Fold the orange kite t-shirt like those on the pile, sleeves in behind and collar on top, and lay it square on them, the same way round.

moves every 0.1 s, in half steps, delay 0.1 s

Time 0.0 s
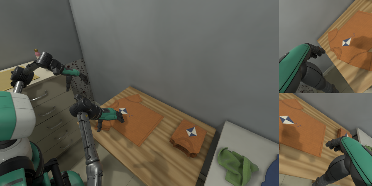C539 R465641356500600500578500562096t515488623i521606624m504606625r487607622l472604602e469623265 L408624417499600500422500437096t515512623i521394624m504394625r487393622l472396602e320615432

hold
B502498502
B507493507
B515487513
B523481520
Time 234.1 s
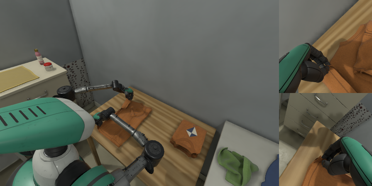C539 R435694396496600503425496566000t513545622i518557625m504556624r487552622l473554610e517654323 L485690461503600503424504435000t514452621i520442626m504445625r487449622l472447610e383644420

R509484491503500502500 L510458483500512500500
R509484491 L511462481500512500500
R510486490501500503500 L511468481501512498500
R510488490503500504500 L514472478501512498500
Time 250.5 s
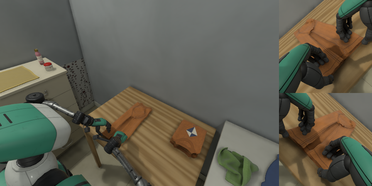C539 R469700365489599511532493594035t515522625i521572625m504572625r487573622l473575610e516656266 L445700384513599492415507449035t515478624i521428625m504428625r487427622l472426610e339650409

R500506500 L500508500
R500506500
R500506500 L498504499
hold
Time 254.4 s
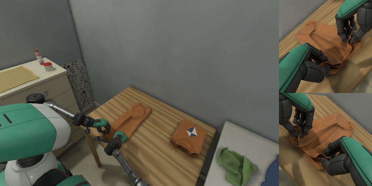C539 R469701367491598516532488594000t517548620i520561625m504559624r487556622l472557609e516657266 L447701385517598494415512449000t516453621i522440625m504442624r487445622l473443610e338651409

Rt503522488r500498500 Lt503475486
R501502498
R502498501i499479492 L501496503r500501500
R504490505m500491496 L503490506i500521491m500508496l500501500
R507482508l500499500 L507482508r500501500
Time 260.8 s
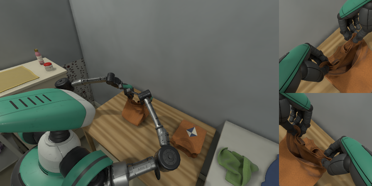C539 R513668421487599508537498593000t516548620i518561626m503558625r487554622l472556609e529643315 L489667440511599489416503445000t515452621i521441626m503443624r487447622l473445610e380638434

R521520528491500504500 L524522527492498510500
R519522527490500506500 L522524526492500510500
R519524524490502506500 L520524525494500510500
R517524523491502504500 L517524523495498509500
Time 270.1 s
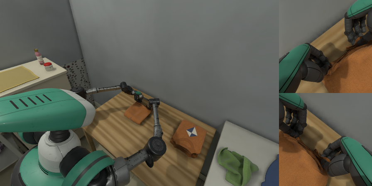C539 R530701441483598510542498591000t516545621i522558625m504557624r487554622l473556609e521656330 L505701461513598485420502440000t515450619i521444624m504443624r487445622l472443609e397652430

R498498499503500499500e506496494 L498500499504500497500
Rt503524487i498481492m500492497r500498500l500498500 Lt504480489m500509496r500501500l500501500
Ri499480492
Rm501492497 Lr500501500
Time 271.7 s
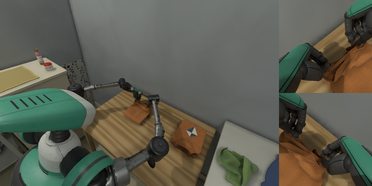C539 R527690438482598509542500591000t518548621i524558626m504553624r487550621l473552610e523652328 L503691458512598484420500440000t512447619i520445625m503442626r487449622l472447609e394647431

L499496497
Ri490482492r500499500l500499500
Rt501524486m501491496 Lt505483490m502514494
Ri493480491 Li496514493
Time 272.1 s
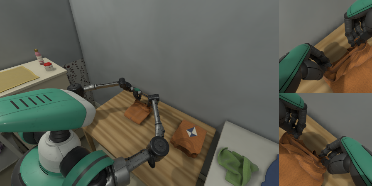C539 R527690438482598509542500591000t515550620i522557626m503554624r487550621l473552610e523651327 L503690458512598484420500440000t514444618i524448624m503440626r487449622l472447609e394647432

Ri500477490
Li497515493l500501500
hold
Rr500499500
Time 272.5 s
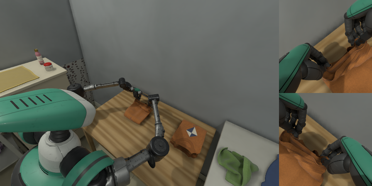C539 R527690438482598509542500591000t518550621i524558627m504552624r487550621l473551610e523651327 L503690458512598484420500440000t510444618i519446624m503440627r487449622l472448609e394647432

Li501517492
Lm502516493
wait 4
R499508497497498501500 L498510499499502502500
R497518496 L497520496
R495524497497498501500 L497524496500502504500
R497520498497496501500 L497520496500504504500
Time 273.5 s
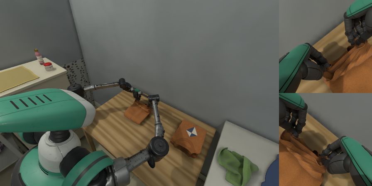C539 R527693438482598507541501591000t518550621i524558627m504552624r487549621l473551610e523653327 L502693458511598483420499441000t510444618i518446624m503439628r487449622l472448609e394648431

R497514498497496501500 L497512496
R498508499497498501500 L498508499499502502500
R498504499497498501500 L500504500499502502500
hold
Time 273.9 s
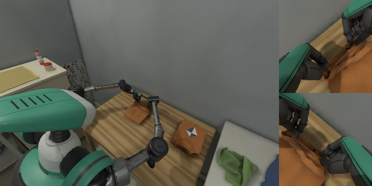C539 R526695437481598504539503592000t518550621i524558627m504552624r487549621l473551610e522653328 L502696457509598483418497442000t510444618i518446624m503439628r487449622l472448609e395649431

Rt500515492i496482493m501496498r500502501l499501500 L500498500500502500500t507491496i501513495m502513494r500499500l500498500
R500498500501498498500t498500500i497491497m501501500r500506501l499505500 Lt506507503i502505498m502507496r500495500l500495500
Rt497485504i497501499m500507501r500511500l498510500 Lt504521506i502495500m501501497r500490500l500491500
R500496500t497486504i498498499m500505501r500507500l499506500 L500498500502502501500t504521507i501496501m501504497r500494500l500494500
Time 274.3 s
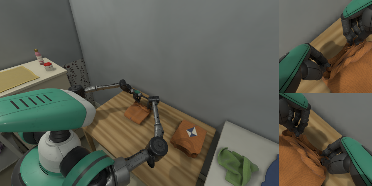C539 R526696437481598504538503592000t517549621i523559627m504553624r487552622l472554609e522653328 L502695457508598482418497443000t511445618i520447624m504439628r487446622l472445609e395649431

Rt497480503i498503498m500511501r500508500l500507500 Lt505530507i501489501m501500497r500492500l500492500
R500496500498498499500t499493501i500501499m500503500r500502500l501503500 L501496498t503516503i500494501m500499499r500497500l500496500
R499494502t500493500i500506500m500506500r500506500l500507500 L501494498i500494500m500494500r500494500l500494500
R499492502501498498500t500499500i500503501m500501500r500503500l501504500 L500490500500502500500t499500500m500496501r500497500l500497500
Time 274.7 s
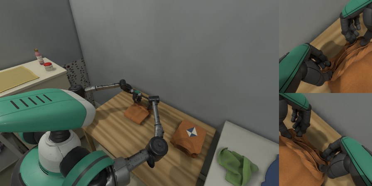C539 R527695437482598503537504593014t515531625i521560625m504562625r487560622l472562609e522653329 L502695457508598483417497444018t516472625i521438625m504439624r487438622l472436609e396649431

R500488500t500496500i500506500m500505500r500506500l500506500 L502488501t499501500i500496500m500495501r500495500l500495500
R500486500500498500500t500499500i500502500m500502500r500502500l500502500 L502486501502502501500r500497500l500497500
R499484502500496500500t500495500i500505500m500505500r500505500l500505500 L502484501503504499500t500503500i500496500m500496500r500496500l500496500
R499486502t500498500i500502500m500502500r500502500l500502500 L502484501t500502500i500498500m500498500r500499500l500498500
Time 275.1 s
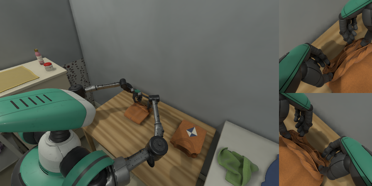C539 R527693438482598503536503593022t515528624i521565625m504566625r487566622l472568610e522652329 L503693458507598484416497445024t515473625i521434625m504434625r487433622l472431609e396648431

R502488501501498498500t500495500i500505500m500505500r500505500l500505500 L500488500500502500500t500504500i500496500m500496500r500496500l500496500
R502490501501498498500t500498500i500502500m500501500r500502500l500501500 L501492498500502500500t500502500i500498500m500498500r500498500l500498500
Rt500495500i500505500m500505500r500505500l500505500 Lt500505500i500496500m500495500r500495499l500495500
R499498502500498500500t501498500i500502500m500502500r500502500l500502500 L501498498502502501500t500502500i500498500m500498500r500498499l500498500
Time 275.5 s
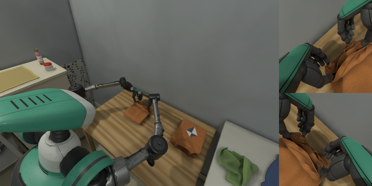C539 R527691438483598504534502594030t514525624i521570625m504570625r487570622l472572610e522651329 L503691458507598484415497447031t515476625i521430625m504430625r487430622l472428609e396647431

R497502501498498499500t501495500i500505500m500505500r500505500l500505500 L500500500t500505500i500495500m500495500r500495500l500495500e501492498
R498502499499498497500t500498500i500501500m500502500r500502500l500502500 L500502500502502501500t500502500i500498500m500499500r500498500l500499500
R498504499t500494500i500505500m500505500r500505500l500505500 L500502500t500505500i500495500m500496500r500495500l500495500
R500506500t500496500 L499506497502502501500i500497500m500497500
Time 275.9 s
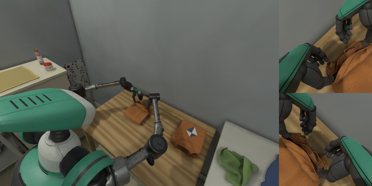C539 R527691438484599503533502594038t515520624i521574625m504574625r487575622l473576610e521651330 L503691458506599485415498448039t515480625i521426625m504426625r487425621l472424610e397647431

hold
hold
hold
hold
hold
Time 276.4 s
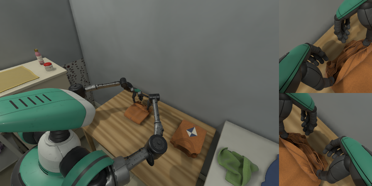C539 R527692438484599503533502594045t515517624i521577625m504577625r487578622l473580610e521651330 L503692458506599486414498449045t515483625i521423625m504423626r487422621l472420610e397647431

R499486497 L498486499
R497474496 L497474496
R494472494 L497472494
R493482492 L495482493
R491492488e509490491 L492492489
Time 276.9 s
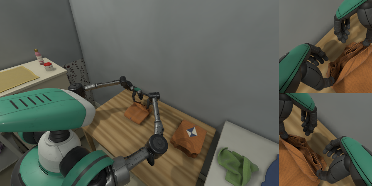C539 R526687438484599503533502594045t515517624i521577625m504577625r487578622l473580610e522650329 L502687457506599486414498449045t515483625i521423625m504423626r487422621l472420610e396645431

R487498486 L488500484
R483502481 L482504479
R480506478 L481504476
R482508479 L484506480
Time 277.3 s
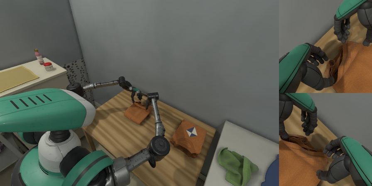C539 R523687434484599503533502594045t515517624i521577625m504577625r487578622l473580610e525650325 L500687453506599486414498448045t515483625i521423625m504423626r487422621l472420610e392646432

R487508486 L488508484
R494512494 L493512492
R497516498498498499500 L497516496
R501520498 L500520500
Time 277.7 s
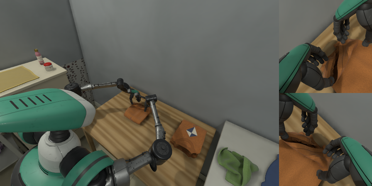C539 R521690432484599503533502594045t515517624i521577625m504577625r487578622l473580610e525651323 L498690450506599486414498448045t515483625i521423625m504423626r487422621l472420610e389647433

R500520500500500500500 L500522500e500502500
R500518500 L500520500
R500514500 L500514500
R500510500 L501510503
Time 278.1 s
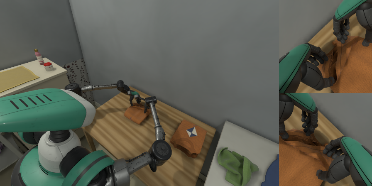C539 R521693432484599503533503594045t515517624i521577625m504577625r487578622l473580610e525652323 L498694451506599486414498449045t515483625i521423625m504423626r487422621l472420610e389647433

R501508503 L503504504
R504504505 L504502505
R508502507 L506502506
R509502509 L509502509
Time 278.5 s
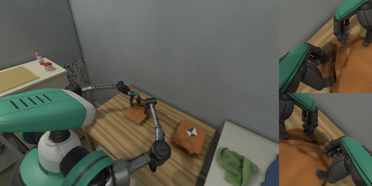C539 R521695433484599503533503595045t515517624i521577625m504577625r487578622l473580610e524653324 L498695451506599485414498448045t515483625i521423625m504423625r487422621l472420610e391648432

R509502512 L511502513
R510502515 L512502516
R514500517 L514502517
R515500518 L514500517
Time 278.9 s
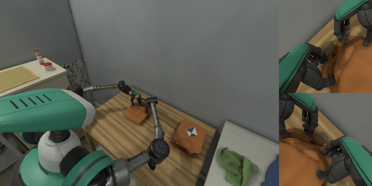C539 R524696435484599502533503594045t515517624i521577625m504577625r487578622l473580610e523653327 L501696454506599485414497449045t515483625i521423625m504423625r487422621l472420610e394649431

R514500517 L515500515
R508498511 L509498509
L503498504
hold
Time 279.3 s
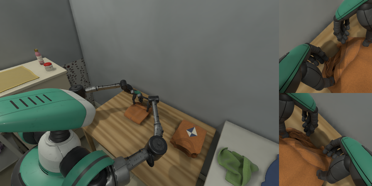C539 R526696438484599502533503595045t515517624i521577625m504577625r487578622l473580610e521653330 L503696457506599485414497449045t515483625i521423625m504423625r487422621l472420610e397649430

hold
hold
hold
R500504500 L500504500
R498510499 L498508499
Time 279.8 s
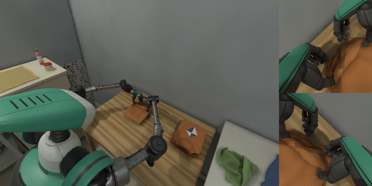C539 R526696438484599503533503594045t515517624i521577625m504577625r487578622l473580610e521653330 L503696457506599486414498449045t515483625i521423625m504423625r487422621l472420610e397649430

R499512497 L499512497
R499510497 L499512497
R499510497 L499512497
R498510499 L498510499
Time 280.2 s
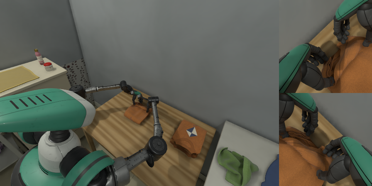C539 R526699438484599503533503594045t515517624i521577625m504577625r487578622l473580610e521654329 L503699457506599485414498449045t515483625i521423625m504423625r487422621l472420610e397650430

R500510500 L498510499
R498510499 L500510500
L500508500
R501508498
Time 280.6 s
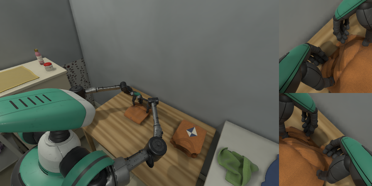C539 R526700438485599503533502594045t515517624i521577625m504577625r487578622l473580610e521655329 L503700457506599486414498449045t515483624i521423625m504423625r487422621l472420610e396651430

hold
Rt500499500 Lt501501500
hold
hold
hold
Rm500500501
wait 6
Rt500502500i500499500r501496500l500497500 Lt500499500i500501500m500501500r500504500l500503500
Rt500508499i500496500m500498500r501494500l500494500 L498504499t500493499i500504499m500502499r500507500l500506500
R499508497t501514498i500493499m500496499 Lt501487498i500507499m500504499
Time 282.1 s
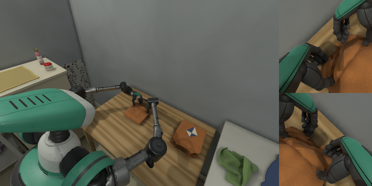C539 R526700438485599503533502595043t515518624i521576625m504577625r488574622l473577610e521655329 L502700457506599485414498449043t515482624i521424625m504424625r487425621l472423610e396651430

Rt501514498i500493499m500495499r500497500l500496500 Lt501487498i500507499m500504499l500504500
Rt501512498i500493499m500495500r500497500l500497500 Lt501485497i500507499m500505499r500502500l500503500
R498506499t500505499i500496499r500496500l500496500 L500504500t500492499m500504500r500503500l500504500
R497504496t499501500i500498500m500496500r500496500l500496500 L499502497t500496500i500503500m500503500r500504500l500504500
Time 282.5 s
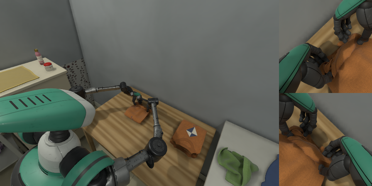C539 R526700438485599503533502595023t516532622i521568624m504572624r488570622l473572610e521655329 L502701456506599486414498449022t516468622i521432624m504429624r487430621l472428610e396651430

Rt499497501r500496500l500496500 Lt499501501r500504500l500504500
R497506496t499498501 L498502499t500502501m500502500r500504500l501503500
R497506496t499498501m500498501r500498500l500498500 L497502498t500503501l501503500
R496504495t500502500i500498500m500497501r500498500 Lt500502501r500502500
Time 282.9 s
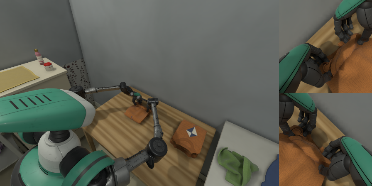C539 R525700437485599503533502594024t516530623i521568624m504571624r488566622l473568610e522655328 L502701456506599486414498449021t516468623i521433624m504431624r487434621l472432610e396651431

R496504495t500504499i500497500m500497500l500499500 L496502495r500502500
R497506494t500509498i500495499m500496499r500498500l500498500 Lt500498500i500502500m500502500l500501500
Rt500510497i500494499m500495499 L495502497t500493498i500506499m500504499
R496504495t501514496i500492498m500494499r500498500l500498500 Lt501486495i499509498m500505499l500501500
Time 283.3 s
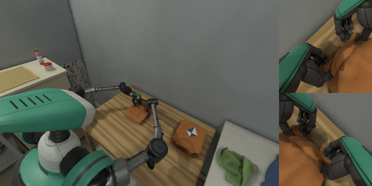C539 R525700436485599503533502594017t516534622i521564624m504568624r488564622l473566610e522655327 L501701456506599486414498449019t516467623i521433624m504433624r487436621l473434610e395651431

R496504495t501512496m500494499l500498500 L497502498t501485495i499510498m500506499r500502500l500502500
R498504495500500500500t501514495i500492498m500494499r500498500l500498500 L497502496t501483494i499510497m500506499
R498504495t501510496m500494499r500497500l500497500e504496493 L496502495t501488496r501503500l500503500
R497504494t501514494i499490497m500493498e504494493 Lt501487495i500511497m500505499r501503500l500503500
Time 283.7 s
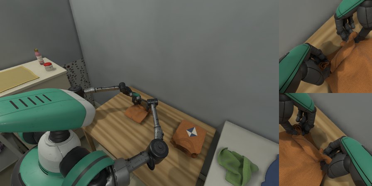C539 R525700436485599503533502594006t517541621i521561624m504564624r488562622l473564610e523656327 L501701455506599486414498449004t516458620i520438624m504438624r487437622l473436610e394651431

Rt501513495m500494499r500497500l500498500 L497500498t501489496r500503500l500503500
R497504494t501517492i499487496m500493498l500498500 L495502497t501486494i500512496m500506498r500503500
Rt501517493r500498500 L495502497501500498500t501486494i500512496r500503500l500502500
R498504495t502522489i500484494m500492497r500498500l500498500 L497502498t502482492i499515495m501507498
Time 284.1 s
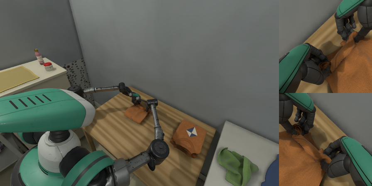C539 R524700435485599504533502595003t517542621i521561624m504561624r488559622l473561610e523655325 L500701454506599486414498449004t517457621i521439624m504439624r487441622l473439610e393651431

R497504496t502521490m500492498 L497502498t502481491m501507498l500502500
R498506495t502523488i499482493m500492497r500498500l500498500 L497502496t502478489i499517494m501509497r500502500
R497504494m501491497 L497502496t502477488i500518493
Rt502523488i498481493r500498500 L497502498t502476488i500519493m500509497r500502500l500501500
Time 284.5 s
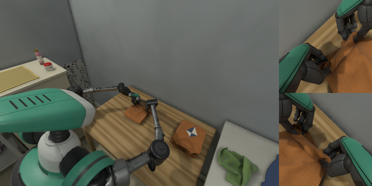C539 R524700434485599504533501595002t517544621i521561625m504560624r488558622l473559610e524655325 L499701454507599486414499449003t517457621i521439625m504440624r487442622l473441610e392651432

R497504496l500499500 L497502498m500510496r500502499l500502500
Rt502524488m500491497 Lt502476487i498520493r500503499
Ri500480492m500491497r500498499l500498500 Lt502475487m501511496l500502500
Rt503524487 Li498520492
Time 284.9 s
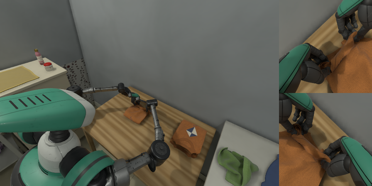C539 R523700434485599504533502595001t517544621i520561625m504559624r488556622l473558610e524655324 L499701454507599486414499449002t517457621i521439625m504440625r487444622l472443610e391651432

R499506497t503525487i500479492m501490497 L498502499i499521492r500502500
Rm501490496r500498500 Lt502474486m500511495r500502500l500501500
Rl499499500
Rt502526486i497479492m500490496r500498500 Lt503473486r500502500l500501500
Li500521491
Rm500490496l500499500 Li500522491
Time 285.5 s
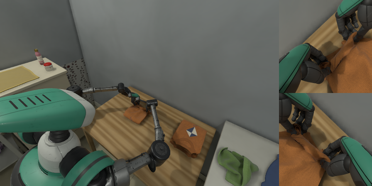C539 R523700434485599504533501595001t517544622i520561626m504558625r488554622l472556610e524655324 L499700453507599486414499449001t517457622i520439626m504441625r487446622l472445610e391651432

Ri501478491r500499500 Lm501511495l500501500
Rt502526486m501490496
Ri502477491r500499500
Rl500499500
